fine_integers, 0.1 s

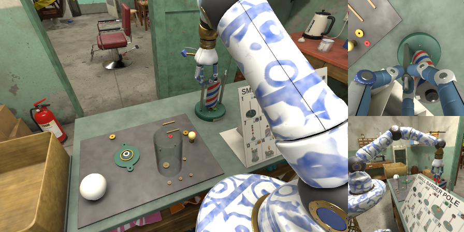R 574 -244 196, -1 0 -100, 10 -100 0, 9, tips 0 -11 145, 11 4 145, -9 10 146. Base. Camera 113 249 589, 61 -44 -66, -59 -80 -1
57446,-24380,19633,-31346,-1513,166,858,0,-1137,14518,1147,407,14529,-918,967,14552,0,0,0

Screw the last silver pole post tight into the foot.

57428,-24345,19810,-31296,2722,127,0,0,-325,14074,-145,356,13882,-165,-440,13850,0,23,2
